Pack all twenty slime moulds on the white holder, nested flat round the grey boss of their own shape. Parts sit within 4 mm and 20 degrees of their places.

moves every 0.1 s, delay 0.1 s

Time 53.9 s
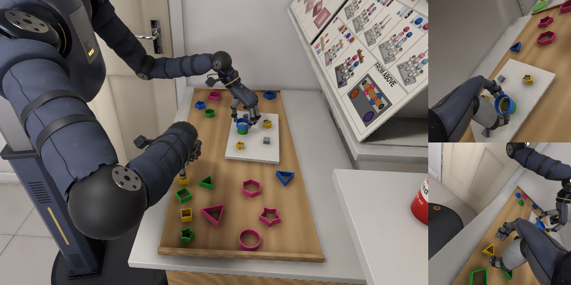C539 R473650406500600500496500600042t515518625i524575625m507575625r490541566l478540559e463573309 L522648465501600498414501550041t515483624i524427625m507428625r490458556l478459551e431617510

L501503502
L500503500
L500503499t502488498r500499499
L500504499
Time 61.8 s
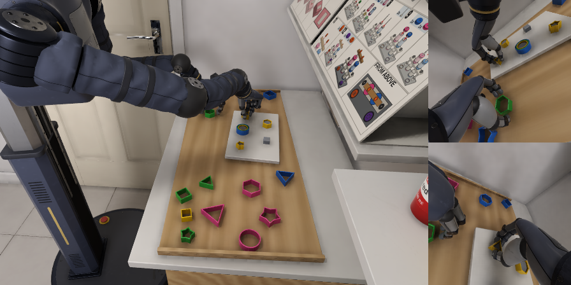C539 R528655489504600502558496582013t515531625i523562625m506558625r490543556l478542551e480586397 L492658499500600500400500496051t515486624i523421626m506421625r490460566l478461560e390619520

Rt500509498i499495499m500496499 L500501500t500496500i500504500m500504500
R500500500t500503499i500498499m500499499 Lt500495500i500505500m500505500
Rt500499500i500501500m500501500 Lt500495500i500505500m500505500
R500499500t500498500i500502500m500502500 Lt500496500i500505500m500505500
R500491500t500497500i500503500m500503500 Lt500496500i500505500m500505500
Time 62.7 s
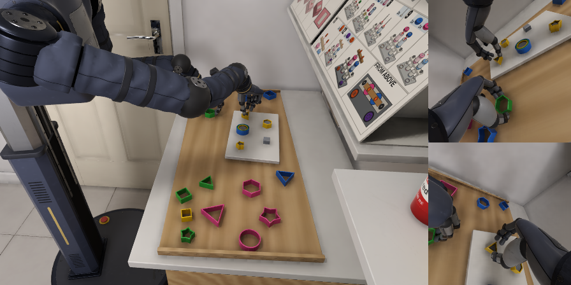C539 R527648487504600502558496581025t515526625i524567625m505565625r490542557l478541551e483584393 L492658499500600500400500496037t515481625i524429626m506429625r490460566l478461560e390619520

R485496457500506500500r500499503 L500498499t501488498i500505499m499505499
R483500452499507501500i500498500l501500502 L500490499r500500497l501499497
R482501451499507501500r500500502l500500502 L501480499t501489498i499507498m500506498r500500497l501499497
R481501450500508501500r500500502 L506473498500501500500
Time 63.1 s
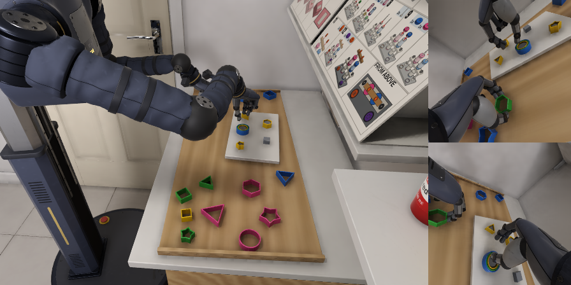C539 R520645467504600501566496575028t514525625i524567626m506569625r490540562l478540556e486586367 L492655499500600500400500496035t515479624i524429625m506429625r490460562l479460556e391618521

R481501450500509501500r500500502l500500502e492504451 L514472495i499506499r500500497l500500498
R482501450499509501500r500500502l501500502 L528480487500502501500
R482501449499509502500r500500502 L541490481500504501500r500499497l500500498
R482502449500510502500r500500502 L548497478500505500500
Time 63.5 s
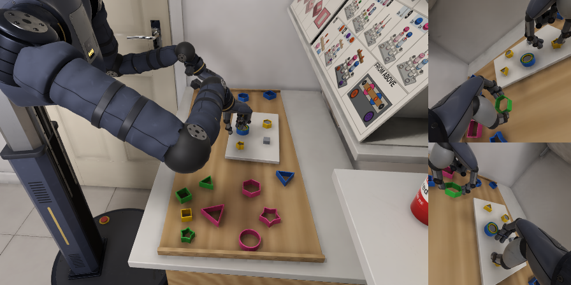C539 R513645448504600501574496567028t514525625i524568625m506569625r490540564l478539558e482588350 L499646496500600500400500498035t515479624i524430625m507429625r490460559l479460554e401619520

R482502450500510501500 L549499477500505500500
R482501450499510501500e480496458 L549499478500505499500r500499498l500499499
R482501450499510501500e479492459 L549500478500506499500
R482501450499510501500 L547500479500505499500
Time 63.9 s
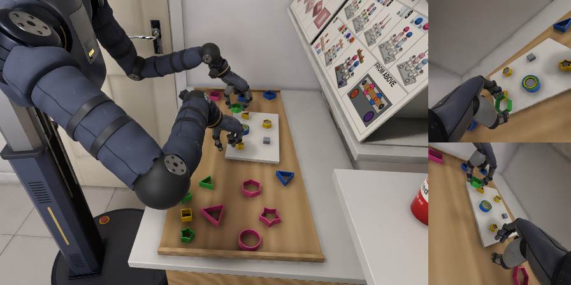C539 R505645425503600501584497555028t514525625i524568625m506569625r490540566l479539559e473588331 L520645486499600500400499506035t515479624i524430625m507429625r490459557l479460552e423619513

R482501450500510501500 L543500481500504499500r499499499l500499499
R482501450500510501500 L536501483500504499500
R482500451499509501500 L530503486500503499500
R482500451499509501500 L522506490e518490492
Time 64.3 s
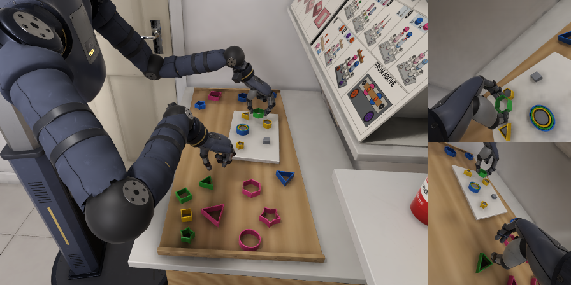C539 R496645400502600501592498539028t514525625i524568625m506569625r490540566l479539559e457582309 L541645477499600500401499514035t515479624i524430625m507429625r490458556l478458551e444612503

R482500451500509501500 L514508494500501499500e512491500
R482500451500509501500 L506506497e505495503
R482501451500508501500 L501502500
R483501454500507501500
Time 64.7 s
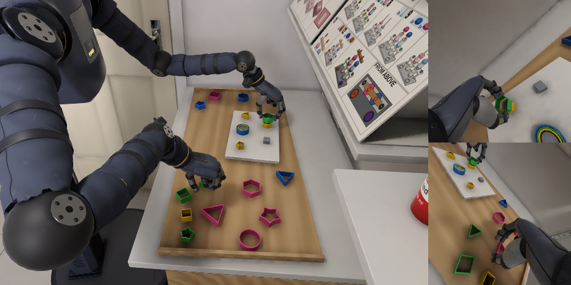C539 R489645381501600500596499528028t514525625i524568625m506569625r490540566l479539559e445573298 L546648474500600500401499515035t515479624i524430625m507429625r490458556l478458551e447609503

R485501459500506500500
R487503465499505500500
R489506471499504501500
R493509480
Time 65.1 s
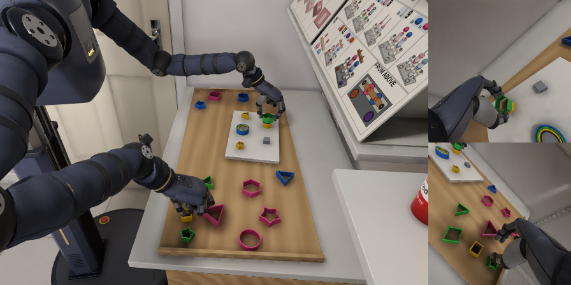C539 R482646362501600500598499519028t514525625i524568625m506569625r490540566l479539559e433559290 L546648474500600500401500515035t515479624i524430625m507429625r490458556l478458551e447609503

R496511489500502500500
R498508495
hold
L500500500
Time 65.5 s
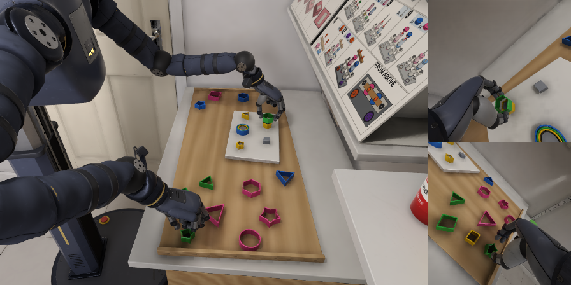C539 R479650356500600500599500515028t514525625i524568625m506569625r490540566l479539559e430557289 L546648474500600500401500515035t515479624i524430625m507429625r490458556l478458551e447610503

hold
hold
L500501500500499500500
L499503500500499499500
L499505500500499499500
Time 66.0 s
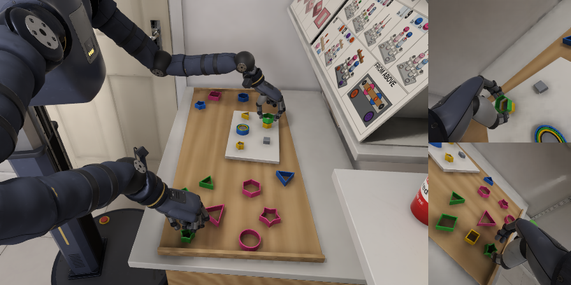C539 R479650356500600500599500515028t514525625i524568625m506569625r490540566l479539559e430557289 L546648474500600500401500515035t515479624i524430625m507429625r490458556l478458551e447610503

L500505500
L500507500
L500508500
L499509500
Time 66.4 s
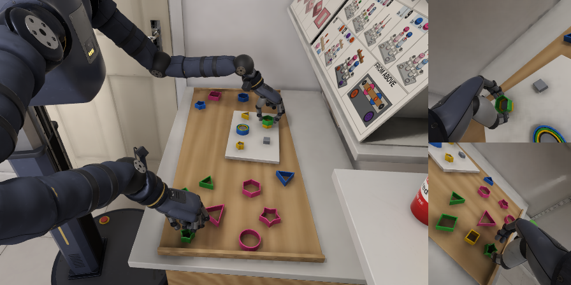C539 R479650356500600500599500515028t514525625i524568625m506569625r490540566l479539559e430557289 L546651474501600500401501514035t515479624i524430625m507429625r490458556l478458551e446610503

L499509500
L500506500
L500503500
L500502500
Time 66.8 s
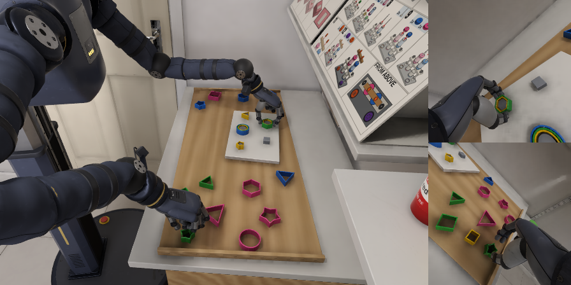C539 R479650356500600500599500515028t514525625i524568625m506569625r490540566l479539559e430557289 L546654474501600500401501514035t515479624i524430625m507429625r490458556l478458551e446611502

hold
hold
R501506500t501497500i500504500m500503500
R501513500t501496500i500505500m500504500
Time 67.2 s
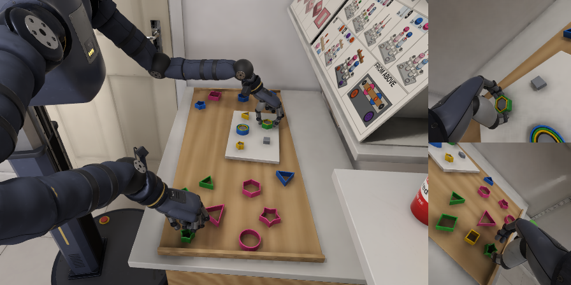C539 R480651356500600500599500515029t515525625i524568625m506569625r490540566l479539559e431557289 L546654474501600500401501514035t515479624i524430625m507429625r490458556l478458551e446611502

R500516500m500504500
R500515500i500502500
R500511500
R500508500t500499500
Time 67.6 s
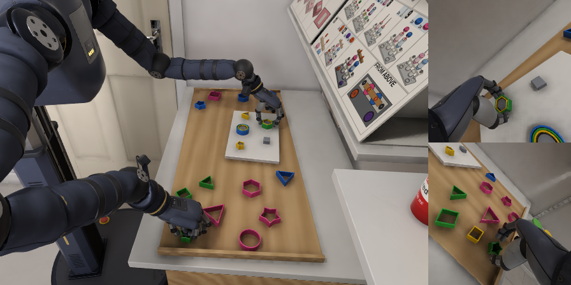C539 R480657356500600500599500515036t515521625i524573625m506573625r490540566l479539559e432562290 L546654474501600500401501514035t515479624i524430625m507429625r490458556l478458551e446611502

hold
hold
hold
R500501500t500506500i500495500m500495500 Lt501494499i500503499m500503499
L500499500t500501500i500501500m500501500
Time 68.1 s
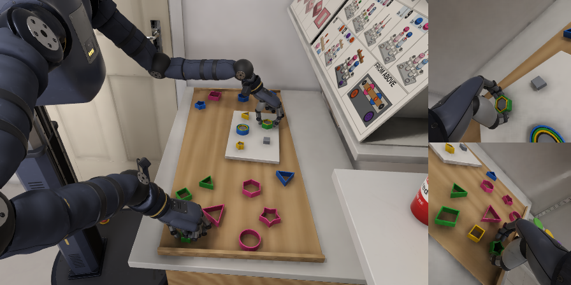C539 R480658356500600500599500515035t515522625i524572625m506572626r490540566l479539559e432562291 L546654474501600500401501514035t515479624i524430625m507429625r490458556l478458551e446611502

Rt500506500i500495500m500495500 Lt500502500i500498500m500498500
Rt500505500i500495500m500494500 L500497500t500502500i500497500m500497500
Rt500505500i500495500 L500490500t500503500i500496500m500496500
Rt500500499i500495500m500499500 L499482502t500507500i500491500m500492500r500501502l500501501
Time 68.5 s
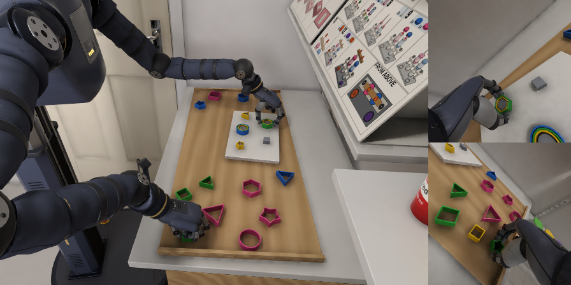C539 R480658356500600500599500515024t515527625i524566626m506566626r490540566l479539559e433563291 L546652474501600500401501514041t515482624i524427625m507426625r490458556l478458551e446611502

Rt500505498i500499499m500498498 L497479511500499500500t500513500i500486500m500486500r500502506l500500503
R500499500t500510497i499498499m500496498r500500498l500500498 L493482522t500510500i500488500r500501505l500501503
R500490500r500500497 L489490535500498501500l501502506
R500480501i499497499l501500497 L486497545500496501500r500500502
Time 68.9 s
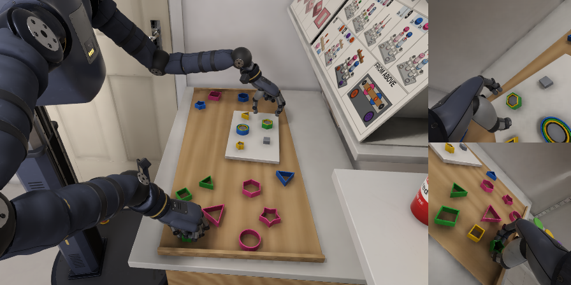C539 R480658356500600500599500515022t515528624i524565625m506566625r490540565l479539558e432562291 L544645481501600500401501513065t515493624i524413625m507413625r490459561l478459554e445610506

R502473506500499500500r500500497 L485499550500495500500r500500502l500500503
R506472513t501507499r500500497l501501498 L484500551500495500500r500500502l500500502
R512480527500498500500l500500498 L484500551500495500500r500500502
R518490540500497500500r500500497l500500498e528527513 L484501550500495501500r500500502
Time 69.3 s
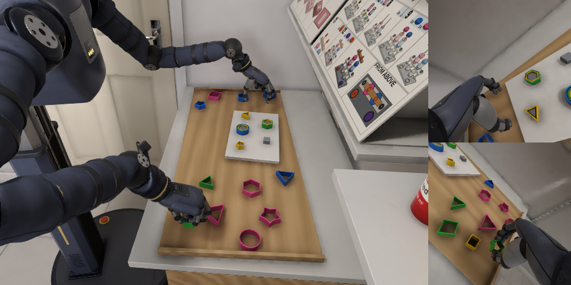C539 R483646362500600500598500517022t515528624i524565625m506566625r490540561l479540555e433560290 L536645506501600501400501504067t515494624i524412625m507413625r490459564l478461559e434610520

R521497547500495501500 L485501548499496501500r500500502l501500501
R523500548500495500500t500508498r500501497l500501498 L487501544499496500500
R522500549500495500500 L489503537500497500500r500501501
R521499549500494500500 L490505530500498500500
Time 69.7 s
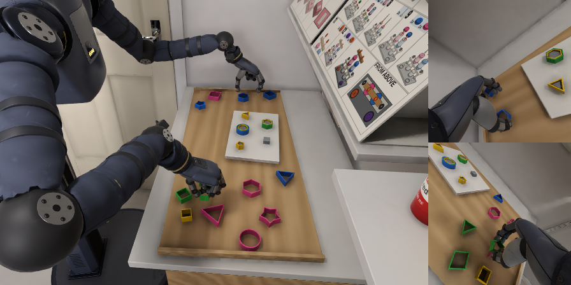C539 R492645384500600500597500524022t516528624i524566625m506566625r490541558l479540553e449576301 L530645525500600500400500498067t515494624i524412625m507413625r490459566l479461560e427607529

R522499549500494499500r500501499l500501499e536524535 L493510520500498500500
R522500549500494499500 L496512512
R522500549500494500500 L499508505
R522500549500494500500r499501499
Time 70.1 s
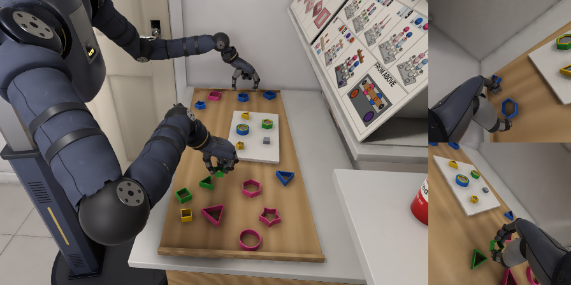C539 R502645406500600500594500534022t516529624i524566625m506566625r490542557l478541552e465586318 L528650532500600500400500496067t515494624i524412625m507413625r490460566l479461560e425607530

R522500549500494500500e528510542 L500500500
R522499548500494500500t500509498i499495499m500495498l500500499e526506542
R520499545501495499500t500510497m500494498r500501499e521505540
R518500541501496499500t500511497e517503537
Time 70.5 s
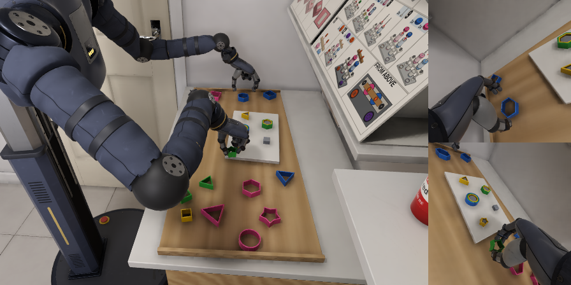C539 R512645427500600500591501542022t515529624i523565625m506566625r490542556l478542551e476589337 L529650532500600500400500496067t515494624i524412625m507413625r490460566l479461560e425607530

R516501535500497500500
R513502529500498499500
R509505522501498499500
R506507514
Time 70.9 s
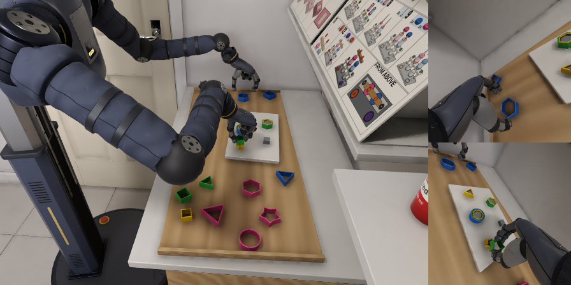C539 R517646439500600499589500545021t515529624i523565625m506566625r490543556l478541551e480590348 L529650532500600500400500496067t515494624i524412625m507413625r490460566l479461560e425607530

R503505506
hold
hold
R500499500
hold
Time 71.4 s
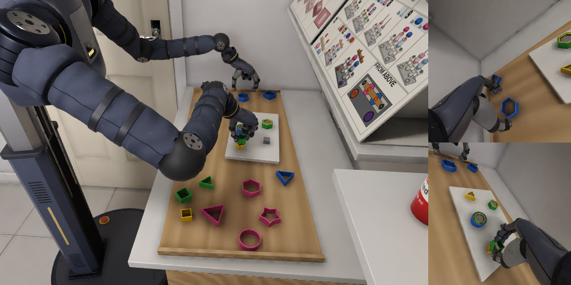C539 R519648442500600500589500546021t515529624i523565625m506566625r490543556l478541551e481591351 L528650532500600500400500496067t515494624i524412625m507413625r490460566l479461560e425607530

R500501500500499500500
R499503499501498500500
R498504498
R498504498
R499506500
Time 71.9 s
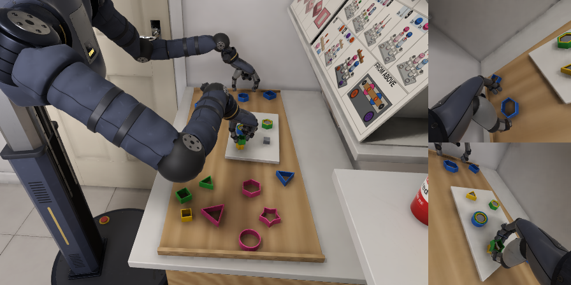C539 R518649442500600501588499547021t515529624i523565625m506566625r490543556l478541551e480591350 L529650532500600500400500496067t515494624i524412625m507413625r490460566l479461560e425607530

R500508500
R500509500
R500509500
R500508500
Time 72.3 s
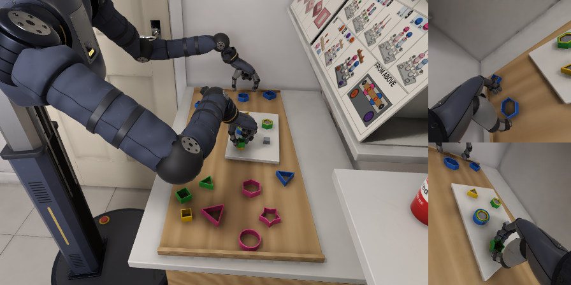C539 R518653442500600501588499547021t515529624i523565625m506566625r490543556l478541551e479593351 L529650532500600500400500496067t515494624i524412625m507413625r490460566l479461560e425607530

R500505500
R500503500
hold
hold
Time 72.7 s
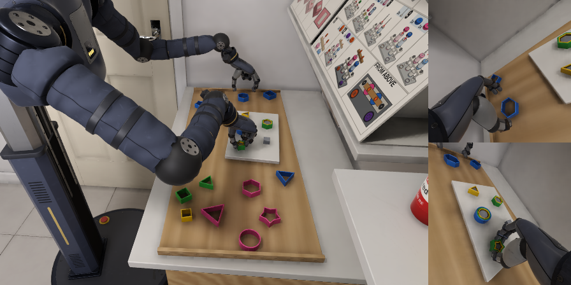C539 R518655442500600501588499547021t515529624i523565625m506566625r490543556l478541551e478594351 L528650532500600500400500496067t515494624i524412625m507413625r490460566l479461560e425607530

R500500500t501508498i500496499m500496499
Rt500503500i500499500m500499500
R500499500t500499500i500501500m500501500
R500498500t500498500i500502500m500502500
R500491500t500497500i500503500m500503500
R499482498500499500500t500496500i500504500m500504500
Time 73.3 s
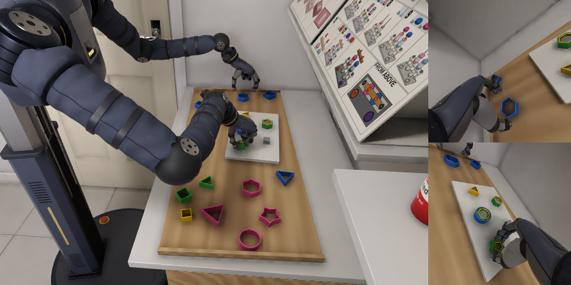C539 R518654442500600501588500547025t515527624i524567625m506568625r490543556l478541551e479594351 L528650532500600500400500496067t515494624i524412625m507413625r490460566l479461560e425607530

R494478491500496500500t500489500i500512500m500511500r500498504l501499504e504487485
R488480481500493500500t500488500i500511500m500511500r500499504l500499503e501485474
R480489470500486500500r500498507l501498506e494485461
R474496462500480500500l500499503e488483452
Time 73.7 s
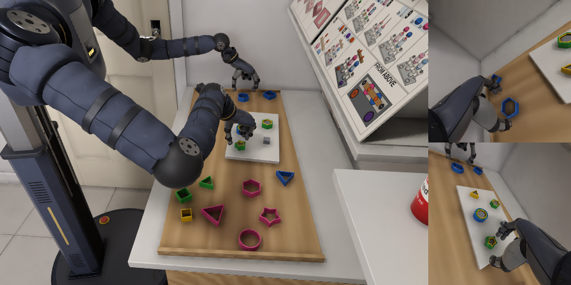C539 R513645434501600501582499558049t515515625i524579625m507580626r490541560l478540555e478587340 L529650532500600500400500496067t515494624i524412625m507413625r490460566l479461560e425607530

R471499457500477501500i500501500r500500503l500500503e484479449
R471500457500475501500r500500502l500500502e482474451
R473501459499475500500r500500502
R475501462499478500500
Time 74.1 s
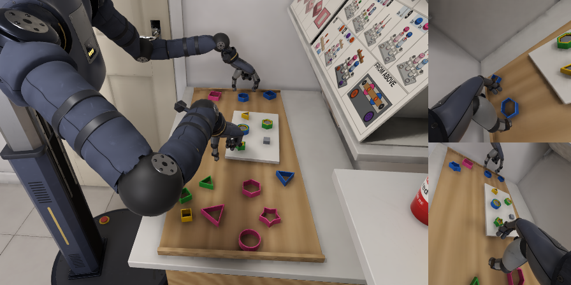C539 R501645415501600500555500583052t515513624i524580625m506580626r490541564l478539558e471577319 L529649532500600500400500496067t515494624i524412625m507413625r490460566l479461560e425607530

R478503468500482501500r500500502l501500501
R482506474500486501500
R488510481500491501500
R493512489500494501500
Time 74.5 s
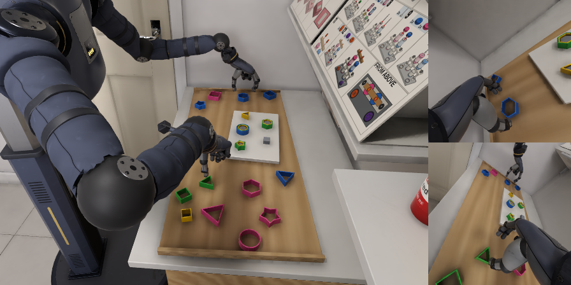C539 R493647404500600500537500593052t515513624i524580625m507580626r490541566l479539559e466571310 L528649532500600500400500496067t515494624i524412625m507413625r490460566l479461560e425607530

R497508495
R500503499500499500500
R500500500
hold
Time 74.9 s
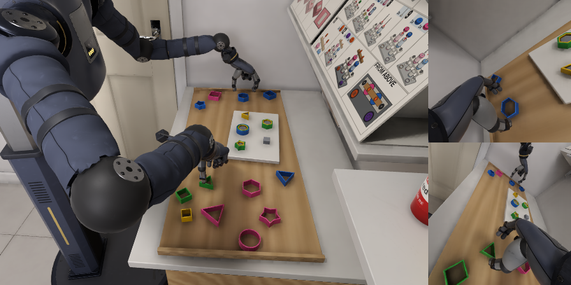C539 R492650402500600500533500594052t515513624i524580625m507580626r490541566l479539559e464570309 L528650532500600500400500496067t515494624i524412625m507413625r490460566l479461560e425607530

hold
R500500500
R500505500t500505500i500495500m500495500
R500514500
R500519500t500505500i500495500m500495500
R500519500t500504500i500495500m500494500
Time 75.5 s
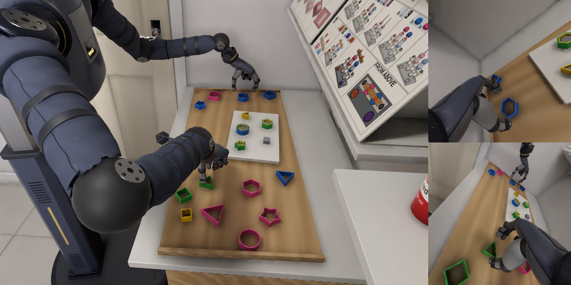C539 R492654402500600500533500594044t515517625i524576625m506576626r490541566l479539559e464572310 L528650532500600500400500496067t515494624i524412625m507413625r490460566l479461560e425607530

R499514500t500504500i500495500m500495500
R500506500t500504500i500495500m500494500
Rt500505500i500495500m500494500
Rt500505500i500495500m500494500
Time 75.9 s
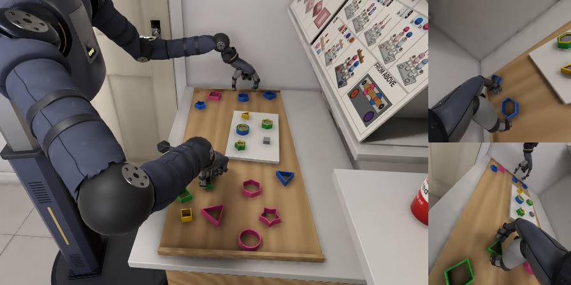C539 R492658402500600500533500594033t515522625i524570625m506569626r490541566l479539559e464574311 L528650532500600500400500496067t515494624i524412625m507413625r490460566l479461560e425607530

Rt500505500i500494500m500494500
Rt499500500i500494500m500497500
Ri500494500m500500499
Rt500500499i499493499
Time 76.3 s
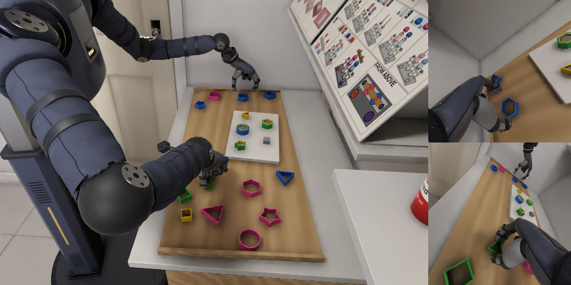C539 R492658402500600500533500594026t515523625i524565626m506565626r490541566l479539559e464574311 L528650532500600500400500496067t515494624i524412625m507413625r490460566l479461560e425607530

R500495500i499492499
R500485500i499493499
R501476503t501503500i500499500
R503471508t501509499i499499499m500497499r500500499
